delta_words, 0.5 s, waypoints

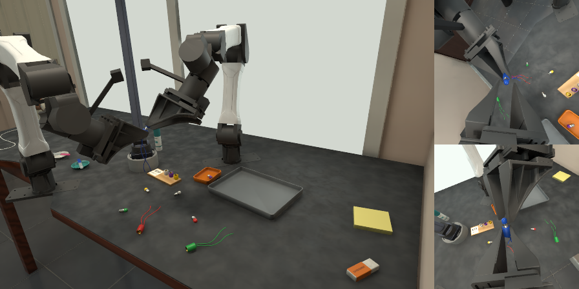R -185 225 638, 65 60 46, 61 -4 -79, 13. L -164 208 653, -54 73 -42, 9 55 83, 27. Camera 444, -2 38 92, 100 5 0

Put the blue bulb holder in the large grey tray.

R right 0 tipaway 0 close 10 L up 3 near 4 tipaway 3 ccw 5 tipleft 3
